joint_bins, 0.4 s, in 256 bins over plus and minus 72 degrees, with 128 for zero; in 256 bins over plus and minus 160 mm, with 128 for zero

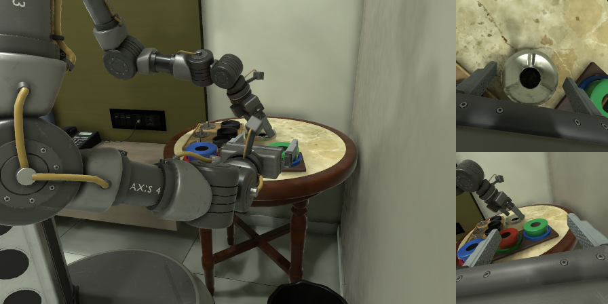R joints -18 12 -10 91 -33 20 -3, 395 -104 269, 72 69 0, 69 -72 0, 110. L joints 15 19 -41 90 -11 -66 -126, 535 174 199, 50 0 -87, 0 -100 0, 110. Torso joints 664. Base. Camera 56 -697 532, 36 85 -38, 91 -40 -4

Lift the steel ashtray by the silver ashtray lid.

128 128 128 128 128 128 128 255 129 128 126 125 130 131 128 255 128 128 128 128
